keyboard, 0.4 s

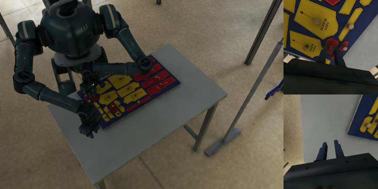R -238 1125 602, 1 100 0, 48 0 88, 24. L -276 1155 871, 0 100 0, -64 0 -77, 24. Base. Camera 1998, 0 80 60, 100 0 0

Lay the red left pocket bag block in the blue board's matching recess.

R> r41 L> a1 r66
